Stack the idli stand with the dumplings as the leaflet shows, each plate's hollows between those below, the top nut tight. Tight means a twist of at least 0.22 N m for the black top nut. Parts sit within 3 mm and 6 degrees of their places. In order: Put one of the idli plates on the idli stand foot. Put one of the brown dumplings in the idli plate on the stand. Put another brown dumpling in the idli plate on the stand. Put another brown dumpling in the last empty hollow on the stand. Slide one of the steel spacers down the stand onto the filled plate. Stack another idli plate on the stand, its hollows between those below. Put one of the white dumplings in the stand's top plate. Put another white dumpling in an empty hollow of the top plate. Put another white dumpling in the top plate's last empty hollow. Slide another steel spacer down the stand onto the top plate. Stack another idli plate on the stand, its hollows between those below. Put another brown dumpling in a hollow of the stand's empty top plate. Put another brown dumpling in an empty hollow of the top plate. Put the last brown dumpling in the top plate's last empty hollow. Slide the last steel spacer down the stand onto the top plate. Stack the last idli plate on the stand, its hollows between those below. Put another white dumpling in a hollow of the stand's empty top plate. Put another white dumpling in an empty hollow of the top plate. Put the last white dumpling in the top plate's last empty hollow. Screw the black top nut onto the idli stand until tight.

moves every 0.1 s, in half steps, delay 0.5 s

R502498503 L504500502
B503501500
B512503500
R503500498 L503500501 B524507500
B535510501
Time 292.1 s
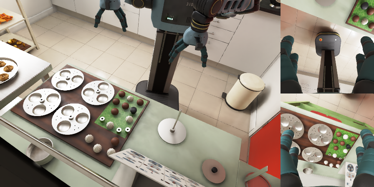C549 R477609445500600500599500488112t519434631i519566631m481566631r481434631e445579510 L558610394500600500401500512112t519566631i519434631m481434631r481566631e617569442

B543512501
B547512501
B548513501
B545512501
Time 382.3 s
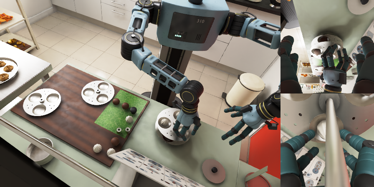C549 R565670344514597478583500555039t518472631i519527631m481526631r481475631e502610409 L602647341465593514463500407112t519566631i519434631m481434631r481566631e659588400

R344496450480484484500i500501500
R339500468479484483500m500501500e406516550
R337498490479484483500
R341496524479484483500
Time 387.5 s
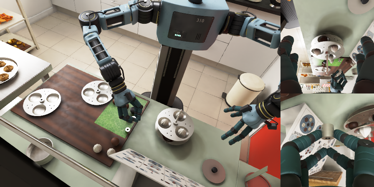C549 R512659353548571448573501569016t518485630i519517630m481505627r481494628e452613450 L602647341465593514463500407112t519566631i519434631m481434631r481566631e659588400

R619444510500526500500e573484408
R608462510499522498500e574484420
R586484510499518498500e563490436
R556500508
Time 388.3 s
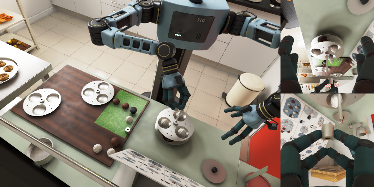C549 R553638355530571436590500543016t518485630i519517630m481505627r481494628e467607427 L602647341465593514463500407112t519566631i519434631m481434631r481566631e659588400

hold
R498506504
R495514503
R495520503
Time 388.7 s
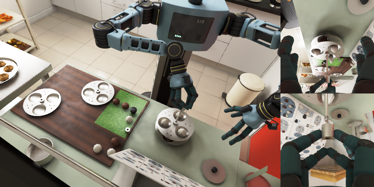C549 R558639356529570435592500540016t518485630i519517630m481505627r481494628e473607422 L602647341465593514463500407112t519566631i519434631m481434631r481566631e659588400

R498520504
R499514503
hold
hold
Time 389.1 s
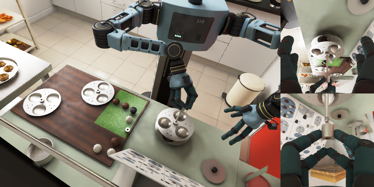C549 R558639356528571435592500540016t518485630i519517630m481505627r481494628e473607422 L602647341465593514463500407112t519566631i519434631m481434631r481566631e659589400

hold
Rt500513495i500476489
hold
R499498503500502500500
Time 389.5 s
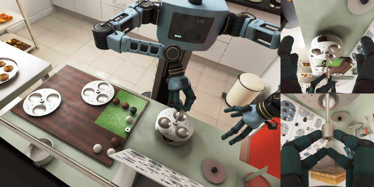C549 R558643356528571435592500540016t518485630i519517630m481505627r481494628e472609423 L602647341465593514463500407112t519566631i519434631m481434631r481566631e659589400

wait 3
R498520501
R498544501
R499566503
R499576503e501534504
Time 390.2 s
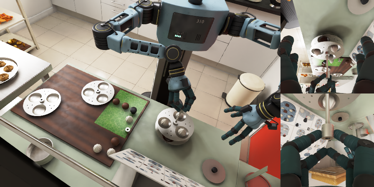C549 R558643356528571435592500539016t518485630i519517630m481505627r481494628e472609423 L602647341465593514463500407112t519566631i519434631m481434631r481566631e659589400

R499576503e502530503
R498568504
R498550504
R499532503t500510497i500482493m500490495r500511495
R499518503t500503499i500494498m500496498r500504498
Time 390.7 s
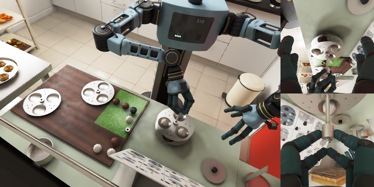C549 R558649356528571435592500539016t518485630i519517630m481505627r481494628e472612423 L602647341465593514463500407112t519566631i519434631m481434631r481566631e659589400

R499510503t500499500i500501500m500501500r500499500
Rt500497500i500503500m500503500r500497500
Rt500495500i500505500m500505500r500495500
Rt500492500i500508500m500513502r500488502
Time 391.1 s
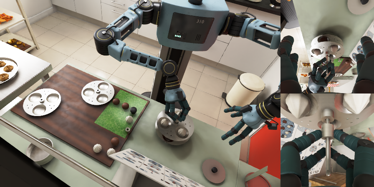C549 R557662356528571435592500539016t518485630i519517630m481505627r481494628e473618424 L602647341465593514463500407112t519566631i519434631m481434631r481566631e659589400

Rt500494500i500506500m500514502r500487502
Ri500502500m500512502r500489502
R499494503t500499501i500500501m500509502r500492502
R494474513r500495501
